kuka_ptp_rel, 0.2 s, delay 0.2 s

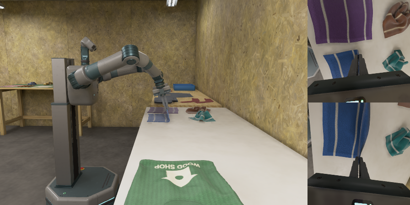R joints 116 24 -124 99 -86 59 -17, 684 -124 895, 28 -1 -96, 96 -2 28, 4. L joints 105 27 -107 99 86 -73 -18, 684 110 895, 28 0 -96, 96 -1 28, 4. Torso joints 602. Base. Camera 590 -1739 1206, 0 99 -16, 100 0 0

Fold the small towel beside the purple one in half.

R: PTP_REL {A1 -0.39, A2 1.63, A3 1.14, A4 7.32, A5 -8.68, A6 2.08, A7 9.27}
R: GRIP(4.0)
L: PTP_REL {A1 0.84, A2 1.09, A3 -1.46, A4 7.02, A5 -5.59, A6 0.09, A7 6.87}
L: GRIP(4.1)
